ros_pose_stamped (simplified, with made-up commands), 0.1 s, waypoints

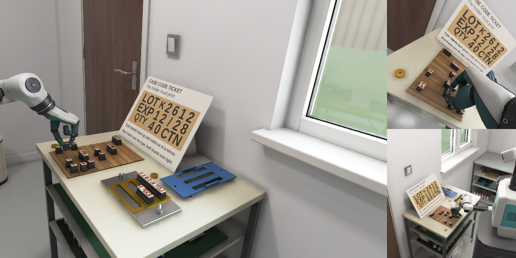R 359 -352 76, 0 0 -100, 94 -35 0, 4, tips 15 33 124, 16 60 125, 6 44 65, -10 41 57, -21 41 52. Base. Camera -184 -1095 458, 85 42 -33, 48 -87 11
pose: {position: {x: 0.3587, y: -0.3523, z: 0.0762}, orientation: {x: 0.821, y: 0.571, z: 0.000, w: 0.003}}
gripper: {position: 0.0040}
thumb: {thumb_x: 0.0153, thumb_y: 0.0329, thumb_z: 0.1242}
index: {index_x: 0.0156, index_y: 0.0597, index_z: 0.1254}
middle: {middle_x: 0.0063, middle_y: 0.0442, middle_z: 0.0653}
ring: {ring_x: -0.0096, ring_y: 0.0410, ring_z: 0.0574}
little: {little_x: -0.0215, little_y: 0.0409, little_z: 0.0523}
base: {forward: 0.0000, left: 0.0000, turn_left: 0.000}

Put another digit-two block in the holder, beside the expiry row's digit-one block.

pose: {position: {x: 0.3569, y: -0.4321, z: 0.0791}, orientation: {x: 0.817, y: 0.576, z: 0.000, w: 0.003}}
gripper: {position: 0.0000}
thumb: {thumb_x: 0.0163, thumb_y: 0.0464, thumb_z: 0.1201}
index: {index_x: 0.0175, index_y: 0.0462, index_z: 0.1209}
middle: {middle_x: 0.0063, middle_y: 0.0441, middle_z: 0.0642}
ring: {ring_x: -0.0097, ring_y: 0.0408, ring_z: 0.0577}
little: {little_x: -0.0213, little_y: 0.0411, little_z: 0.0517}
base: {forward: -0.0002, left: 0.0000, turn_left: 0.001}
